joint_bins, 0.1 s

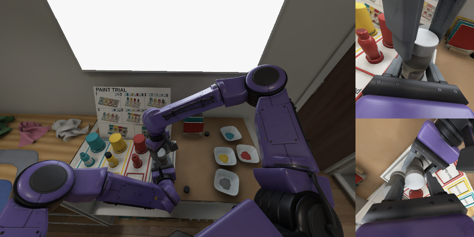R joints 118 35 54 112 -53 -77 57, 452 -126 138, 0 0 -100, -50 87 0, 59. L joints 93 -13 49 101 -132 -100 -17, 455 -127 71, 90 -24 -37, -26 -97 0, 58. Torso joints 764. Base. Camera 122 -39 683, 63 -33 -70, -47 -88 0

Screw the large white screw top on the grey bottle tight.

121 131 135 129 124 122 90 160 128 128 128 128 128 128 128 135 128 128 128 128
